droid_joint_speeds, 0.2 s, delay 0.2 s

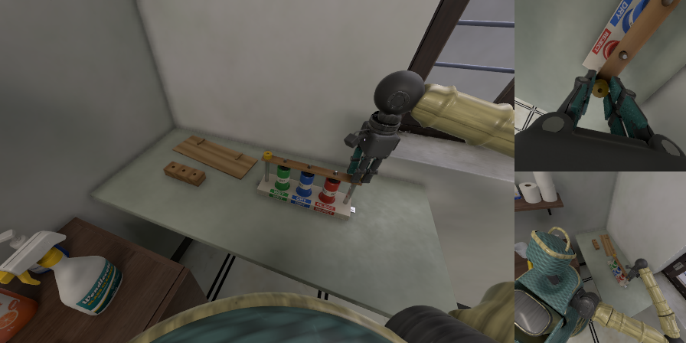R joints 131 85 67 134 -75 -100 156, 468 -403 1061, 0 0 -100, 96 -28 0, 25. Torso joints 611. Base. Head -13 44. Camera 130 -20 1464, 70 -17 -69, -23 -97 0

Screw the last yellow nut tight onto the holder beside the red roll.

[0.01, 0.01, -0.01, 0.00, 0.00, 0.01, -0.81, 0.69, 0.000, 0.000, 0.000, 0.00, 0.00, 0.00]
